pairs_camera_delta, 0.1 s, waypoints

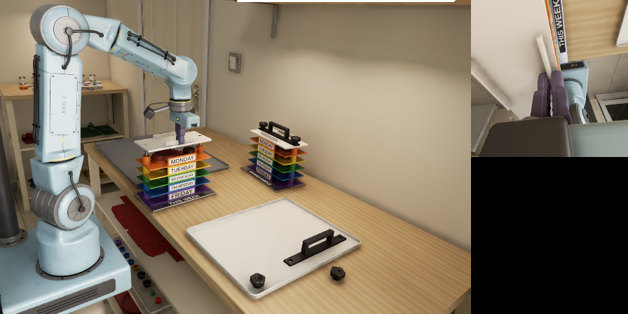R -167 -55 1068, -6 93 36, 62 32 -72, 3. Base. Camera 546, 6 -93 -36

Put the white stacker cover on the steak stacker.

position x=-1 y=+3 z=+1 rotation rx=-0.4 ry=+0.5 rz=+0.4 grip=-3 | base forward=+0 left=+0 turn_left=+0.0
